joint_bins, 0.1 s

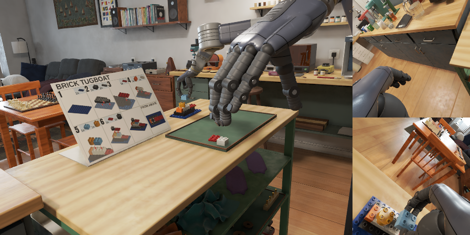R joints 34 83 103 67 -53 -57 -67, 344 -719 99, 0 0 -100, 65 -76 0, 27, tips 16 25 124, 24 67 126, 6 67 126, -10 42 56, -22 42 52. L joints 25 56 -13 98 22 -115 2, 535 284 296, 0 0 -100, -100 0 0, 96, tips 15 12 123, 21 -106 124, 4 -106 125, -13 -107 122, -28 -104 102. Torso joints 643. Base. Camera 731 606 396, -23 -93 -29, -96 26 -6

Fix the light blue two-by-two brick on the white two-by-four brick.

129 125 129 126 131 130 127 31 128 128 128 128 128 128 128 128 128 128 128 128 128 128 128 128 128 128 128 128 128 128 255 128 128 128 128 128 128 128 128 128 128 128 128 128 128 128 128 128 128 128
